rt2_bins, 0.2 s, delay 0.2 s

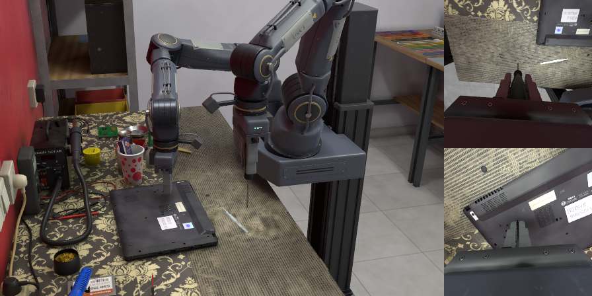R 428 166 49, 0 0 -100, 30 95 0, 4. L 291 473 253, 0 0 -100, 0 -100 0, 26. Base. Camera 588 1452 747, -22 -89 -41, -97 23 1

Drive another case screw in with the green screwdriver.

0 129 132 132 128 123 130 241 128 128 128 128 128 128 255 128 128 128
